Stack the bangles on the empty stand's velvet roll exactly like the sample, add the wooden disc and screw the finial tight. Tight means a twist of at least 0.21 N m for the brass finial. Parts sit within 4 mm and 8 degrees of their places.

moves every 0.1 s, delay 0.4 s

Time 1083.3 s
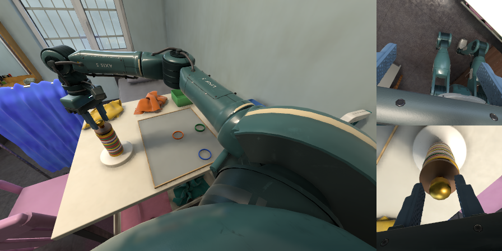C541 R418576340500600500480500402042e493528342 L402539238499600500565501576110e409486163 E450541

hold
hold
hold
R500501501500503500500
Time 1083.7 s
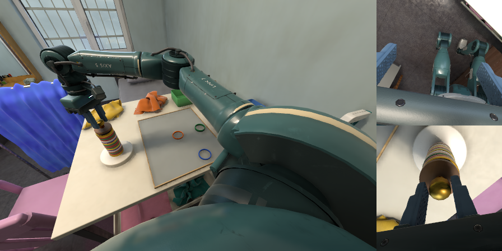C541 R418576339500600500481500402028e492528341 L402539238499600500565501576110e409486163 E450541

R500501501500514500500e502497500
R500501501500528500500
R500501501500542500500
R500501501500551500500
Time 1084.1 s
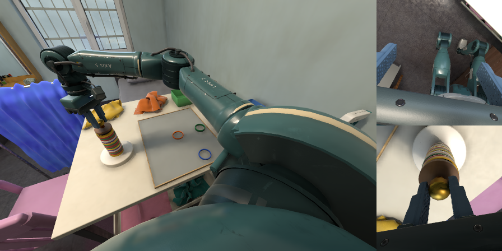C541 R418576339500600500480500402027e493528342 L402539238499600500565501576110e409486163 E450541

R500501501501556500500
R500501501501557500500
R500501501500557500500e501494499
R500501501500557500500
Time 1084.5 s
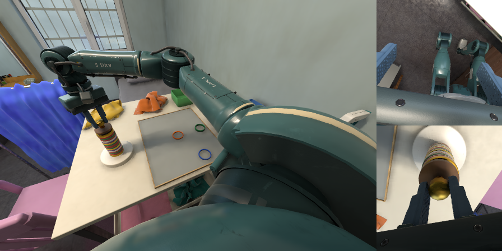C541 R418576339500600500439500421027e493527341 L402539238499600500565501576110e409487163 E450541

R500501501500558500500
R501501501501557500500
R501501501501556500500
R501501501500556500500
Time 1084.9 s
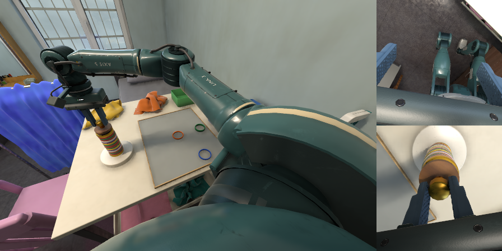C541 R418576339500600500400500490027e493526341 L402539238499600500565501576110e409486163 E450541

R501500501500557500500
R501500501500557500500
R501500501500556499500
R501500501500556499500e500493498
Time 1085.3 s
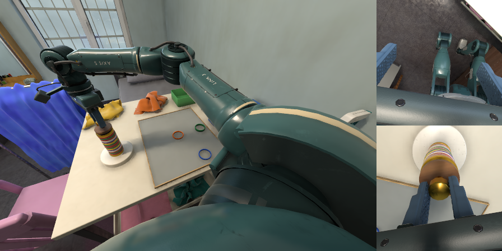C541 R418576339500600500426500567027e493524341 L402539238499600500565501576110e409486163 E450541

R501500501500556500500
R501500501500557500500
R501500501500557500500
R501500501500557500500
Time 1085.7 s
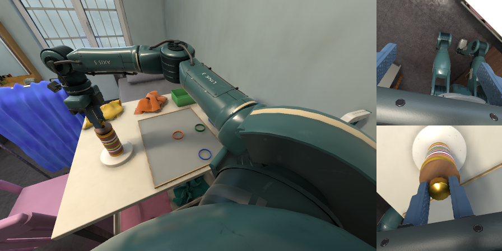C541 R418576339500600500488500599027e493523341 L402539238499600500565501576110e409486163 E450541

R501500500500556500500
R501500500500556500500e499492497
R501500500500557500500
R500500500500557500500
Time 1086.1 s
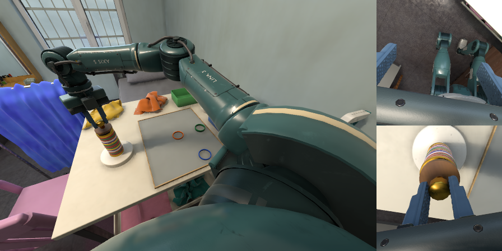C541 R418577340500600500573500569027e493521340 L402539238499600500565501576110e409487163 E450541

R500500500500556500500
R500500500500556500500
R500500500500557500500
R500500500500555500500
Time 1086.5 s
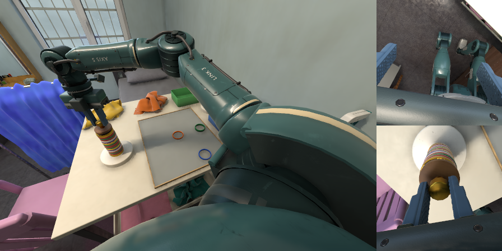C541 R418576340500600500600500493027e493518339 L402539238499600500565501576110e409487163 E450541

R500500500500547500500
R500500500500537500500e499493497
R500500500500521500500
hold
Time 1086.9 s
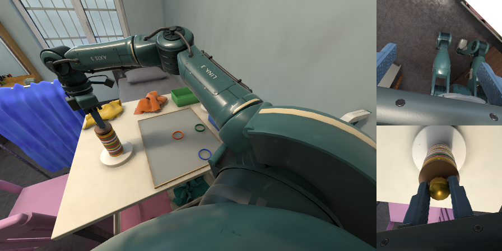C541 R418576340500600500563500422027e493516338 L402539238499600500565501576110e409486163 E450541

R500500501500501500500
hold
R500500501500500500515
hold
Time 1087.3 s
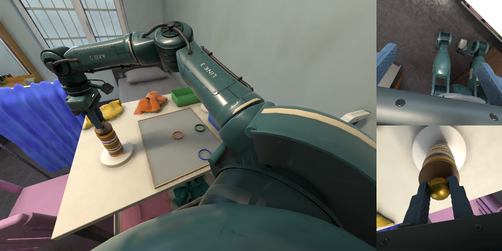C541 R418577340500600500524500403027e492514337 L402539238499600500565501576110e409487163 E450541

R500500500
hold
R500500499500498500500
R500500500500486500500
R500500500500472500500
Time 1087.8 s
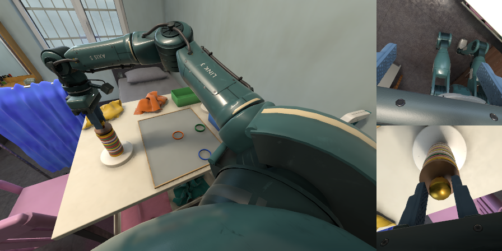C541 R418577340500600500524500403038e493514337 L402539238499600500565501576110e409487163 E450541

R500500500500459500500
R500500500500449500500
R500500500500444500500
R500500500500443500500
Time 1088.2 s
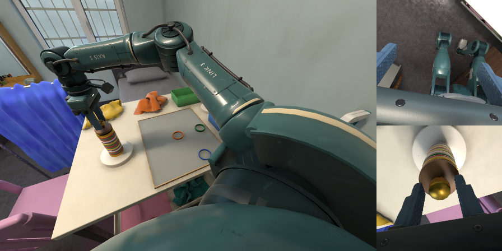C541 R418577340500600500531500405042e493514337 L402539238499600500565501576110e409487163 E450541

R500501500500444500500
R500500500500444500500
R500500500500444500500
R500500500500443500500
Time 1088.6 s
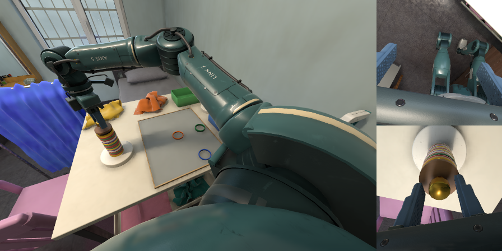C541 R418577340500600500585500447042e493517339 L402539238499600500565501576110e409487163 E450541

R500500501500444500500
R500500500500444500500e499501500
R500500500500444500500
R500500500500443500500
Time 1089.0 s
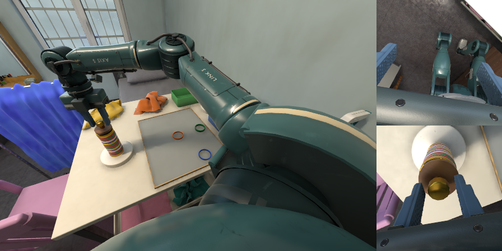C541 R418577339500600500597500526042e493520340 L402539238499600500565501576110e409487163 E450541

R500501500500443500500
R500500500500444500500
R500500500500444500500
R500500500500443500500
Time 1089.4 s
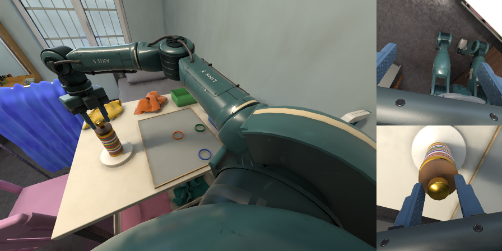C541 R418576340500600500547500588042e493521340 L402539238499600500565501576110e409487163 E450541

R500500500500444500500
R500500500500443500500
R500500500500444500500
R500500500500444500500
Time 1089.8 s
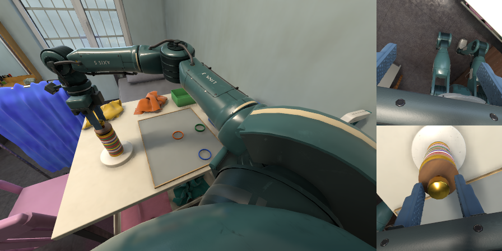C541 R418576340500600500467500594042e493523341 L402539238499600500565501576110e409486163 E450541

R500500500500444500500
R500500500500443500500e499500500
R500500500500443499500
R500500500500444499500
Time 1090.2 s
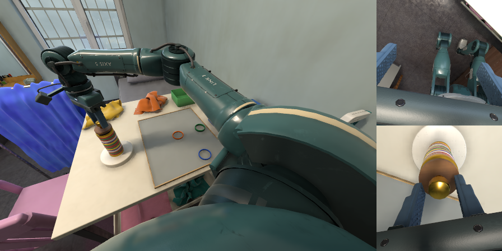C541 R418576340500600500408500540042e493525341 L402539238499600500565501576110e409486163 E450541

R500500500500444500500
R500500500500445500500
R500500500500452500500
R500500500500463500500
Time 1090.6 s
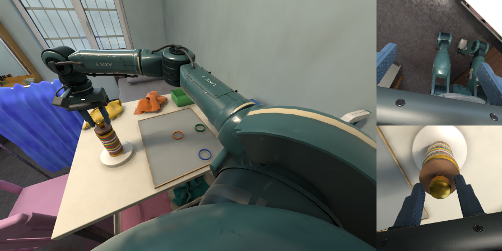C541 R418576340500600500409500459042e493526341 L402539238499600500565501576110e409486163 E450541

R500500500500479500500
hold
hold
R500500500500501500476
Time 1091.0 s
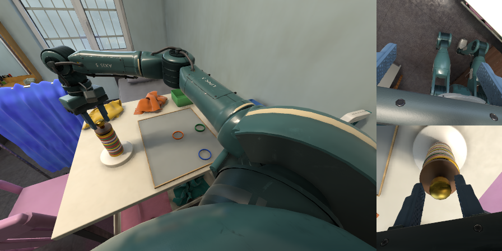C541 R418576340500600500463500407042e493528342 L402539238499600500565501576110e409487163 E450541

hold
R500501500
hold
hold
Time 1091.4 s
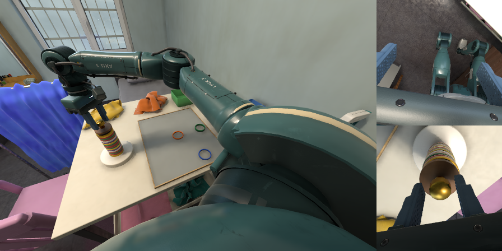C541 R418576340500600500481500402042e493528342 L402539238499600500565501576110e409487163 E450541

hold
hold
hold
R500501501500502500500
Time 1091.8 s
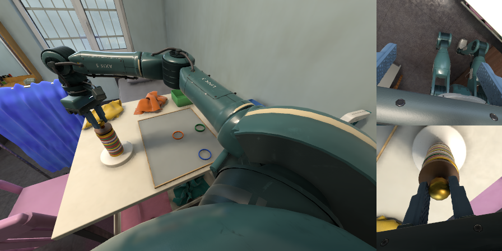C541 R418577339500600500480500402027e493528342 L402539238499600500565501576110e409487163 E450541

R500501501500513500500
R500501501500528500500
R500501501500542500500
R500501501500552500500e499494499
R500501501500556500500
R500501501500557500500
R500501501500557500500
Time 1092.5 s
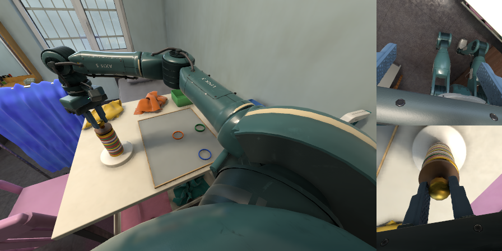C541 R418577339500600500468500405027e493528342 L402539238499600500565501576110e409487163 E450541

R500501501500557500500
R500501502500557500500
R500501502500558500500
R501501501500558500500
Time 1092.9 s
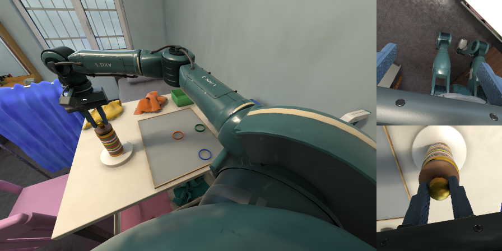C541 R418577339500600500408500460027e493526341 L402539238499600500565501576110e409487163 E450541

R501501501500557500500
R501501501500557500500e501493499
R501500501500557499500
R501500501500558499500
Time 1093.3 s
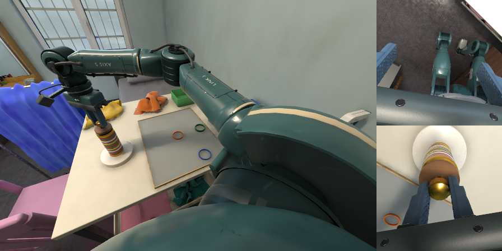C541 R418577339500600500409500540027e493525341 L402539238499600500565501576110e409487163 E450541

R501500501500558499500
R501500501500558500500
R501500501500557500500
R501500501500557500500
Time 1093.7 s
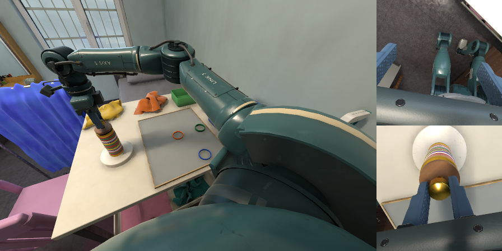C541 R417577339500600500467500594027e493523341 L402539238499600500565501576110e409487163 E450541

R501500500500557500500
R501500500500557500500e500493498
R501500500500557500500
R501500500500557500500
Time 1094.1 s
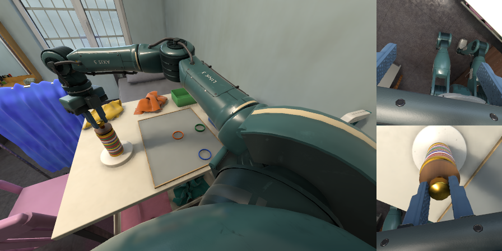C541 R418577340500600500547500588027e493522340 L402539238499600500565501576110e409487163 E450541

R501500500500557500500
R500500500500557500500
R500500500500556500500e499491496
R500500500500556500500
